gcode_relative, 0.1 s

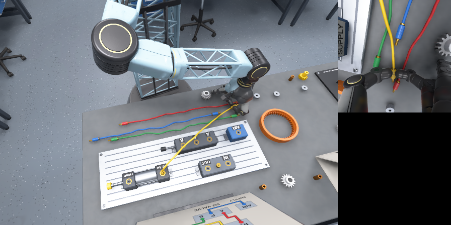R 562 173 9, 0 0 -100, -99 -10 0, 5, tips 0 -17 159, 30 112 167, 0 11 159, -30 111 168. Base. Camera 906 -273 781, -48 18 -86, 37 93 -2

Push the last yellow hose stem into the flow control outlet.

G91 G1 X0.7 Y-0.6 Z2.4 A-0.1 B-0.1 C0.3 S0.0
M100 (middle) 0.0 -1.0 0.0
M100 (ring) 0.0 -1.3 0.8
